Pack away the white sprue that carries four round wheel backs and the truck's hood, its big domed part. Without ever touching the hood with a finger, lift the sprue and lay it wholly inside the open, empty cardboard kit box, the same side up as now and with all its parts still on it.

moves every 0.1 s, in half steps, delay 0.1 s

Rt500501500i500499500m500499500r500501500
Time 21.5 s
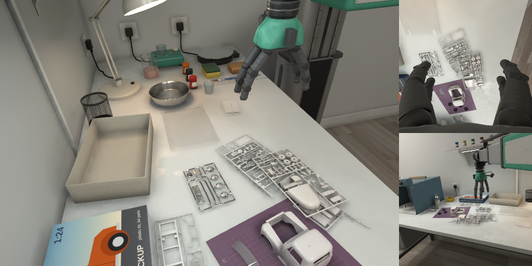C536 R539566382500600500597500523126t518426647i518574647m482574647r482426647e555505402

R509500483500498500500t500504501i500494502m500494502r500506502
R522500459500494502500t500516505i500476506m500476506r500524506
R533500435499490504500t500506502i500492503m500492503r500508503
R542500420499488504500t500515503i500477504m500477504r500523504
R547500413499486504500t500497499i500503499m500503499r500497499
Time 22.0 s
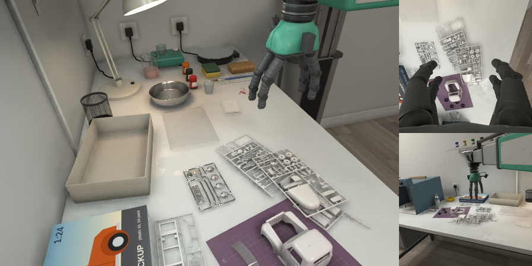C536 R546566369498600500595502530104t518438650i518558651m482558651r482442651e561505390

R547500411497486504500t500508501i500487501m500487501r500513501
R541500422498488502500t500488496i500518495m500518495r500482495
R532500441498490502500i500516495m500516495r500484495
R519500465
R509500487
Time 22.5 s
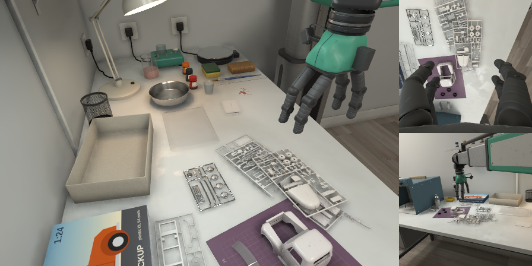C536 R556566351495600498592505539122t518430647i518568648m482568648r482432648e570505374

hold
hold
hold
R500504500
R500514500e500514498
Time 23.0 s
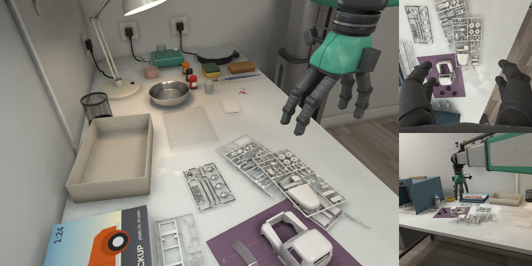C536 R556566351496600498592505539126t518429647i518570647m482570647r482430647e571505374

R500526500e500526498
R500540500e498536498
R500550500e498542498
R500556500e498544498
R500556500e498544498
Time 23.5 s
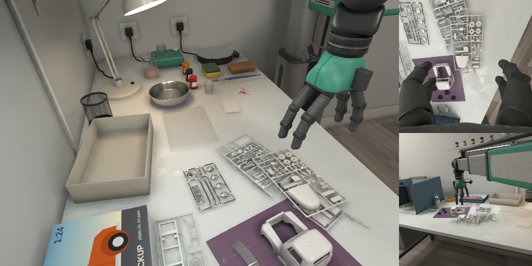C536 R556577351496600498592505539126t518429647i518570647m482570647r482429647e571515374

R500556500e498542498
R498554500e498542498
R498556500e498542498
R500556500e500542500
R500556500e500542500
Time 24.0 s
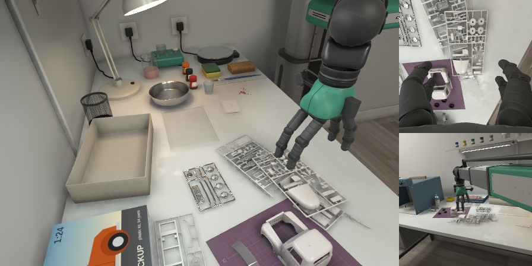C536 R556589351496600498592505539126t518429647i518570647m482570647r482429647e570528374

R500556500e500542500
R500556500e500542500
R500552500e500542500
R500546500e502542500
R500532500e502532500
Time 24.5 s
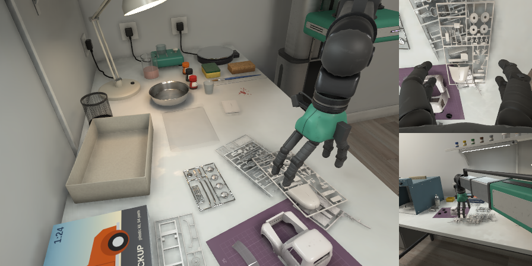C536 R556601351496600498592505539126t518429647i518570647m482570647r482429647e570540374

hold
hold
hold
hold
hold
R500504500
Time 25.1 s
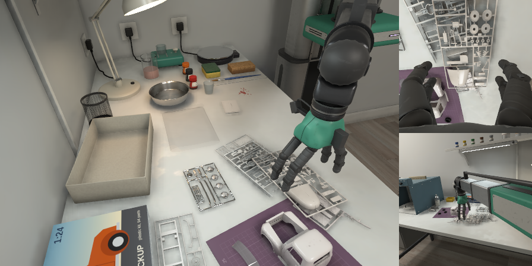C536 R556603351496600498592505539126t518429647i518570647m482570647r482429647e570542374

R500518500e500518500
R500536500e500534500
R500544500e500544500
R500542500e500542500
R500530500e500530500
